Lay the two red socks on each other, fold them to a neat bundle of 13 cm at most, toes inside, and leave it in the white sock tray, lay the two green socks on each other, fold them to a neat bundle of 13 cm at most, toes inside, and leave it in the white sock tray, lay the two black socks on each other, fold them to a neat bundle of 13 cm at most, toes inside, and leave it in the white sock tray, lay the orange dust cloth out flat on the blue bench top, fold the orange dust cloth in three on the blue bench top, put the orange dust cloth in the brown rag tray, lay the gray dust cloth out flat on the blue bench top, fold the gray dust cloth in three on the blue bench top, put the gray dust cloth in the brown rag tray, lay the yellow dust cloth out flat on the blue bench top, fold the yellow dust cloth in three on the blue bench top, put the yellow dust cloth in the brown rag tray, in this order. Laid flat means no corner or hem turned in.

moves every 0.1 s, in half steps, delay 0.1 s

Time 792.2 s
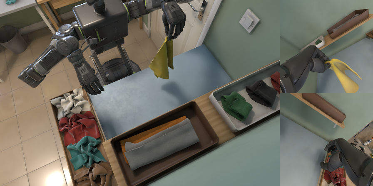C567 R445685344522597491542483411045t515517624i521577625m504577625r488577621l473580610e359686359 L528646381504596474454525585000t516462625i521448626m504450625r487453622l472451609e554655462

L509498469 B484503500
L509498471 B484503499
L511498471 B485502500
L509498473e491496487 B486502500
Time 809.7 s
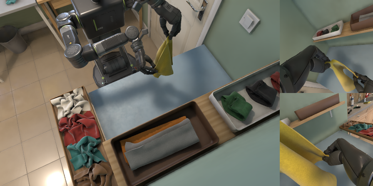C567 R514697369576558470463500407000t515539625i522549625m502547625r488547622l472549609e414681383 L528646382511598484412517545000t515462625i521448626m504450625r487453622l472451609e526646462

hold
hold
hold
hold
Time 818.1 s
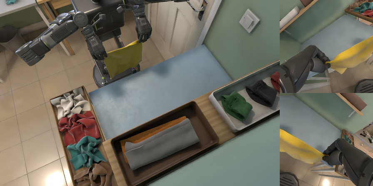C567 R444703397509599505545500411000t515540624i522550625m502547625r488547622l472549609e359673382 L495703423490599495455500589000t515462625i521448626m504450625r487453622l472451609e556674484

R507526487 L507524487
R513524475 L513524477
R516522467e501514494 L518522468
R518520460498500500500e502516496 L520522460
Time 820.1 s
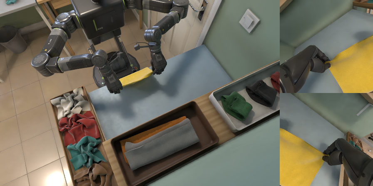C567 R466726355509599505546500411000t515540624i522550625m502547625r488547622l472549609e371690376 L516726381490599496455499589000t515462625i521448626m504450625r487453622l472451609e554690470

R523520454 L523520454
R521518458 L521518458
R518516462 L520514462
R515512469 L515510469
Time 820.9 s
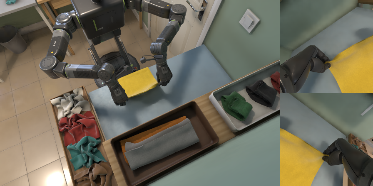C567 R472733341509599505546500411000t515540624i522550625m502547625r488547622l472549609e378693375 L523732368490599496455500589000t515462625i521448626m504450625r487453622l472451609e551693464

hold
hold
R500498500
R500498502 L498496504
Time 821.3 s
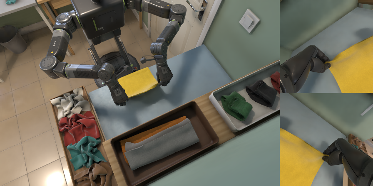C567 R472732342509599505545500411000t515540624i522550625m502547625r488547622l472549609e378693375 L523732368490599495455500589000t515462625i521448626m504450625r487453622l472451609e551693464

R498498504 L497496506 B501500500
R495496508 L495496508e500492500 B503500500
R493496509 L495498510 B505500500
R493498513 L493498511 B506500500
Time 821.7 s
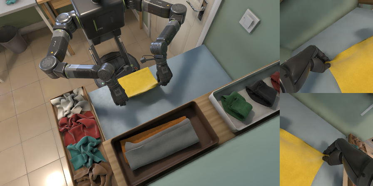C567 R472732341509599504546500411000t515540624i522550625m502547625r488547622l472549609e378693374 L523732368490599495455500589000t515462625i521448626m504450625r487453622l472451609e551692463

R492498517 L492500517 B508500501
R490498521 L490498521 B509499501
R488498521 L489498523 B510499500
R486498523 L486498523 B511500500
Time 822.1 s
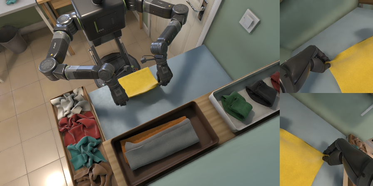C567 R472733342509599504546500411000t515540624i522550625m502547625r488547622l472549609e378693371 L523732368490599495454500589000t515462625i521448626m504450625r487453622l472451609e554692463

R485496527 L485496527 B513500501
R487498529 L487498527 B513499501
R485498531 L485498529 B514499500
R482498532502500500500 L482498532 B515500500
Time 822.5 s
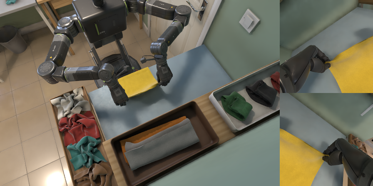C567 R472733342509599504546500411000t515540624i522550625m502547625r488547622l472549609e377693365 L523732368490599495454500589000t515462625i521448626m504450625r487453622l472451609e558693460

R482496532 L482498532 B516500501
R484498535 L484498533 B516499501
R484498537500500500500 L482498534 B516499501
R482500534e486492502 L482498534e506494515 B516499501
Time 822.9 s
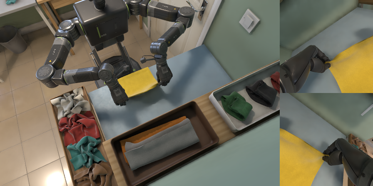C567 R472732342509599505546500411000t515540624i522550625m502547625r488547622l472549609e377693361 L523732368490599495454500589000t515462625i521448626m504450625r487453622l472451609e562693458

R480496534 L482498534e506494515 B517499501
R482496534 L482496534500502500500e506492517 B517500500
R482498532 L482498532e505498513 B516500500
R484498535 L484498533 B515499501
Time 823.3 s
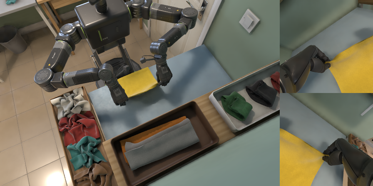C567 R472732342510599505546500411000t515540624i522550625m502547625r488547622l472549609e377691355 L523732368490599495455500589000t515462625i521448626m504450625r487453622l472451609e566692455

R482498532 L484498533 B515499501
R483498530 L483496528 B514500501
R485498529 L485496527 B513500501
R487498527 L487498527 B512499500
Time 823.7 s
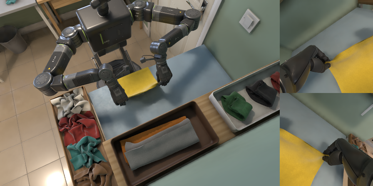C567 R472733342509599505546500411000t515540624i522550625m502547625r488547622l472549609e378691348 L523732368490599495454500589000t515462625i521448626m504450625r487453622l472451609e571692451

R487496525500502500500 L487498525 B511499500
R488498521 L488498521 B510500500
R490498519 L490498519 B509500501
R492498517 L492498517 B507500501
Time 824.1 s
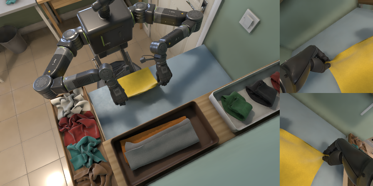C567 R472732342509599505545500411000t515540624i522550625m502547625r488547622l472549609e379691344 L523732368490599495454500589000t515462625i521448626m504450625r487453622l472451609e573692448

R495498513 L493498513 B506500500
R495498512 L493498511 B504500500
R495498508 L495498508 B503499500
hold
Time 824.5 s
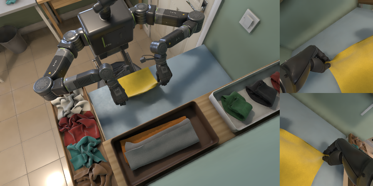C567 R472733342509599505545500411000t515540624i522550625m502547625r488547622l472549609e379691342 L523732369490599495454500589000t515462625i521448626m504450625r487453622l472451609e574692447

hold
hold
hold
hold
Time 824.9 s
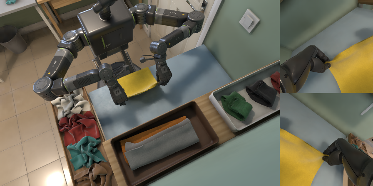C567 R472732342509599505545500411000t515540624i522550625m502547625r488547622l472549609e379691342 L523732369490599495454500589000t515462625i521448626m504450625r487453622l472451609e574692447

R505504492500500502500 L505504492502500500500
R510510481502500502500 L510510481
R517516470502500504500 L518516468504500498500
R522520462503498506500 L522520460506500497500
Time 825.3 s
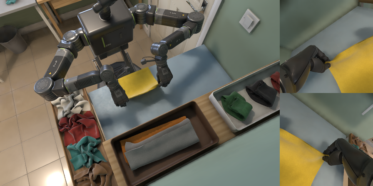C567 R473734340508600506545501411000t515540624i522550625m502547625r488547622l472549609e380691342 L524734366490599496454499589000t515462625i521448626m504450625r487453622l472451609e574692446

R525520458503498506500 L523522458508502499500
R525520458503500506500 L523522458506502499500
R522520460502500504500 L522520460506500499500
R522520460504500504500 L522518460506500499500
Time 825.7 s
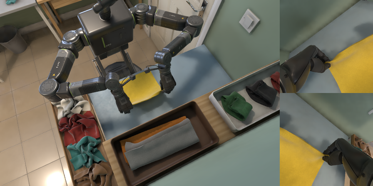C567 R478738331503600508546506411000t515540624i522550625m502547625r488547622l472549609e385693341 L529739358491600502455495589000t515462625i521448626m504450625r487453622l472451609e572694441

R520518460504500504500 L520518460506500501500
R522516460504500504500 L520518460506500501500e487502472
R520516460504500504500 L520516460506500503500e487502474
R520516462506498503500 L520514460506500503500e485504472
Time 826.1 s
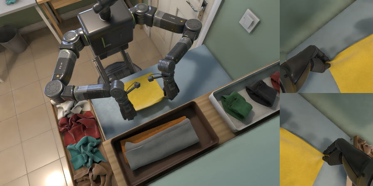C567 R482743323500599511546510412000t515540624i522550625m502547625r488547622l472549609e390695340 L533743349491599507455490589000t515462625i521448626m504450625r487453622l472451609e570696436

R518516462506498503500 L520516462506500503500e485508472
R518516462506500503500 L518516460506500503500
R520514460508500503500 L520516460506500505500
R520514462508500503500 L520514462506500503500
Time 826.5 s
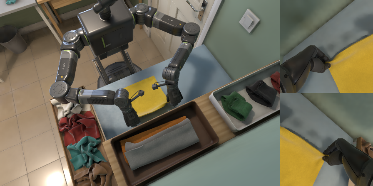C567 R486746315498599516546515412000t515540624i522550625m502547625r488547622l472549609e396697340 L537746341488599511455485588000t515462625i521448626m504450625r487453622l472451609e567697430

R518514464506500505500 L518514466506502503500
R518514466506500505500 L518510466508502503500
R518510468508500503500 L516510467508500505500
R515508469508500503500 L515508469506500503500
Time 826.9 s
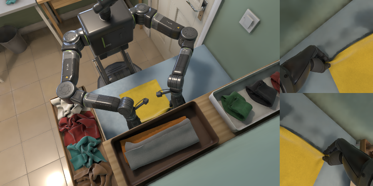C567 R490749308494598521546521414000t515540624i522550625m502547625r488547622l472549609e403698340 L541749334486598517457479588000t515462625i521448626m504450625r487453622l472451609e563699424

R513506471506500503500 L513508471506500503500
R513506473506500503500 L513506473506500503500
R513506475506500503500 L513506475506500503500
R511506477506500505500 L513504477506500503500
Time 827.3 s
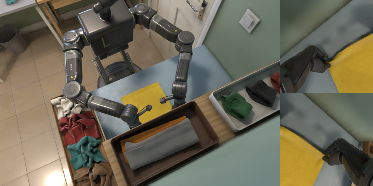C567 R493751301492596527545527415000t515540624i522550625m502547625r488547622l472549609e413699341 L544751327483596522457473586000t515462625i521448626m504451625r487453622l472451609e556700417

R510504479506500505500 L510504479506500503500
R510502481506500503500 L510504481506500503500
R510502483506500503500 L508502483506500503500
R505502487 L505500487506500503500
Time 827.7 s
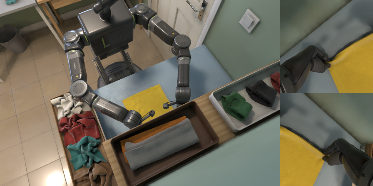C567 R495752298490595531545532416000t515540624i522550625m502547625r488547622l472549609e419700343 L546753324481595525458469585000t515462625i521448626m504451625r487453622l472451609e552700412

R503500492502500502500 L503498490
R500498496502500500500 L503498494502500500500
R502498500
hold
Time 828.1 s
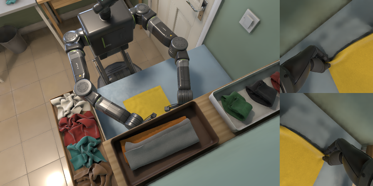C567 R496753296489594532544534417000t515540624i522550625m502547625r488547622l472549609e424700344 L547753322480594528458466584000t515462625i521448626m504451625r487453622l472451609e547700409

R498498502
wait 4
R498496502
hold
hold
hold
R498498502t503526488i497485493m502494496r499502500l499502500 L500498502t503473488i498516493m501505497r500497500l499498500
R498498500t501509495i498500499m501505499r499509501l498508501 Lt501490495i500500499m500494499r500493500l497490501
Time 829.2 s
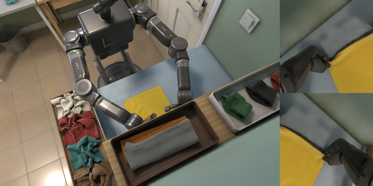C567 R496753295489594532544534417000t515540624i522550626m503547625r488547622l472549609e424700344 L547753322480594528458466584000t515462625i521448626m504451625r487453622l472451609e547700408

R500498498t500488500i499516501m501518501r499525502l499519501 L500498500t500510500i501484501m500484501r498475502l499481501
Rt500480501i500516500m501522501r500519500l500521500 L500496498t500518500i501486499m500479501r499477500l500479500
R500496498t501478501i500520499m502520500r501511499l501514499 L502496498t500520501i500482499m500483500r501483500l502487499
R500496498t500488500i500512499m501511499r501507499l501508499 L502496498t500512500i500490498r501494499l501493499
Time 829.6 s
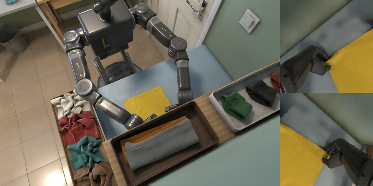C567 R497753294489594532544534417029t515524625i521567626m504569626r487568622l471570610e426700345 L548753321480594528458466584029t515476624i521433626m504431626r487429622l471430610e546700407

R500496498t500497500i500506500m500504500l501505500 Lt500503500i500495500l501495499
R500496500r500504500 L500496498
R498496498498500500500i500499500m500499500 L502496498498500500500
R498496498
